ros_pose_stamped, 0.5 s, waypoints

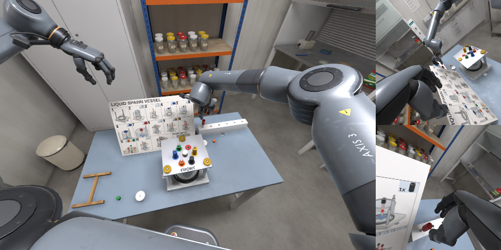R 665 20 170, -1 0 -100, 92 -40 -1, 38, tips 17 19 123, 26 74 124, 6 74 125, -13 40 67. L 523 421 412, 0 0 -100, -34 94 0, 40, tips 16 -18 123, 26 -75 125, 6 -75 125, -13 -40 67. Base. Head 10 48. Camera 128 14 670, 66 12 -74, 18 -98 0
right_pose: {position: {x: 0.6648, y: 0.0198, z: 0.1697}, orientation: {x: -0.837, y: -0.547, z: 0.005, w: 0.003}}
right_gripper: {position: 0.0380}
right_thumb: {thumb_x: 0.0168, thumb_y: 0.0195, thumb_z: 0.1231}
right_index: {index_x: 0.0260, index_y: 0.0741, index_z: 0.1242}
right_middle: {middle_x: 0.0056, middle_y: 0.0738, middle_z: 0.1248}
right_ring: {ring_x: -0.0131, ring_y: 0.0404, ring_z: 0.0665}
left_pose: {position: {x: 0.5228, y: 0.4209, z: 0.4115}, orientation: {x: 0.173, y: -0.985, z: 0.001, w: 0.000}}
left_gripper: {position: 0.0399}
left_thumb: {thumb_x: 0.0165, thumb_y: -0.0184, thumb_z: 0.1234}
left_index: {index_x: 0.0261, index_y: -0.0747, index_z: 0.1247}
left_middle: {middle_x: 0.0056, middle_y: -0.0748, middle_z: 0.1249}
left_ring: {ring_x: -0.0131, ring_y: -0.0404, ring_z: 0.0665}
base: {forward: 0.0000, left: 0.0000, turn_left: 0.000}
head: {pan: 0.179, tilt: 0.839}

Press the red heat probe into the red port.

right_pose: {position: {x: 0.6652, y: 0.0205, z: 0.1606}, orientation: {x: -0.837, y: -0.546, z: 0.004, w: 0.003}}
right_gripper: {position: 0.0293}
right_thumb: {thumb_x: 0.0168, thumb_y: 0.0241, thumb_z: 0.1237}
right_index: {index_x: 0.0260, index_y: 0.0695, index_z: 0.1249}
right_middle: {middle_x: 0.0056, middle_y: 0.0685, middle_z: 0.1248}
right_ring: {ring_x: -0.0133, ring_y: 0.0406, ring_z: 0.0660}
left_pose: {position: {x: 0.5230, y: 0.4204, z: 0.4113}, orientation: {x: 0.169, y: -0.986, z: 0.001, w: 0.001}}
left_gripper: {position: 0.0403}
left_thumb: {thumb_x: 0.0166, thumb_y: -0.0176, thumb_z: 0.1232}
left_index: {index_x: 0.0259, index_y: -0.0749, index_z: 0.1247}
left_ring: {ring_x: -0.0133, ring_y: -0.0404, ring_z: 0.0666}
